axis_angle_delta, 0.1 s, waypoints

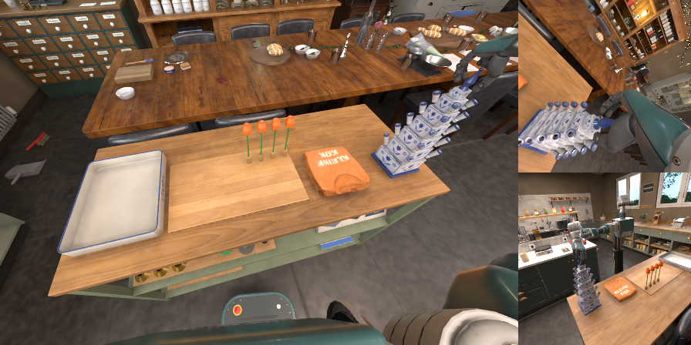R 592 -632 369, 9 -26 -96, 99 14 5, 37, tips 15 21 125, 24 73 125, 7 73 125, -10 41 63, -22 39 57. Base. Camera 126 -12 644, 59 -4 -81, -7 -100 0

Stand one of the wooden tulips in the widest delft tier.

position: 0.0 0.0 1.5; gripper: 3.7; thumb: 0.0 0.0 0.0; index: 0.0 0.0 0.0; middle: 0.0 0.0 0.0; ring: 0.0 0.0 0.1; little: 0.1 0.0 0.2
base: 0.0 -0.1 0.0
